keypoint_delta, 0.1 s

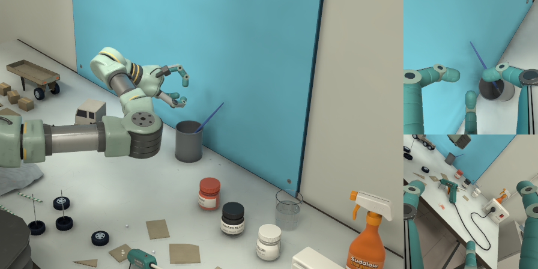R -197 843 814, 42 7 90, 90 -16 -41, 142, tips 0 -82 147, 71 41 147, -71 41 147. L -24 834 1671, 83 47 30, 20 25 -95, 36, tips 0 27 133, 22 -13 133, -23 -13 133. Camera 1802, 2 50 87, 100 -3 0

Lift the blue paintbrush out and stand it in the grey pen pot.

done
